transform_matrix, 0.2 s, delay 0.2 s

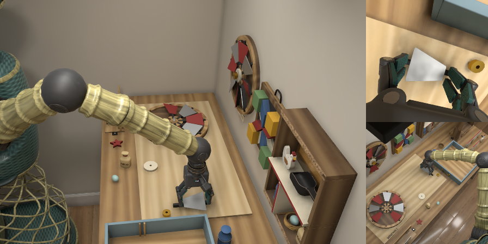R 709 -568 36, 0 0 -100, -98 18 0, 91. Camera 303 -1478 1065, 29 77 -57, 94 -33 4
matrix: -0.179 -0.984 0.000 0.709 -0.984 0.179 0.001 -0.568 -0.001 0.000 -1.000 0.036; gripper: 0.091

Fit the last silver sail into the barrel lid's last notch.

matrix: -0.188 -0.982 0.000 0.709 -0.982 0.188 0.002 -0.569 -0.002 0.000 -1.000 0.036; gripper: 0.075
